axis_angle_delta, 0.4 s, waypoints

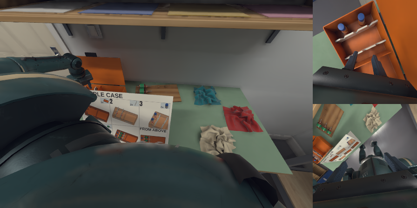R 287 24 602, 0 0 -100, 0 -100 0, 110. L 249 714 120, -2 29 -96, 99 -15 -7, 42. Base. Head 35 50. Camera 92 44 573, 53 37 -77, 57 -82 0

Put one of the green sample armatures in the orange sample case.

right position: 0.0 0.0 0.0
left position: 3.1 -3.9 0.3; rotation: -0.21 0.09 -0.97 28.7; gripper: 4.5
base: 0.0 0.0 0.0
head: -0.2 0.0
